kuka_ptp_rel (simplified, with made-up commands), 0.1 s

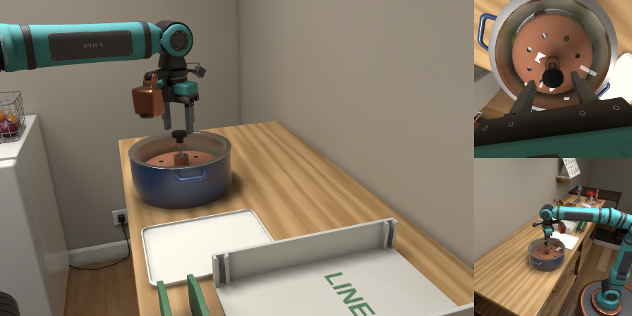R joints -1 -6 98 0 88 154, 593 13 1036, 0 0 -100, 46 -89 0, 63. Camera 192 -942 1381, 48 79 -39, 85 -53 -2

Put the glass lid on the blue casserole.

PTP_REL {A1 0.05, A2 -0.25, A3 -1.78, A4 0.11, A5 2.19, A6 -0.05}
GRIP(103.1)
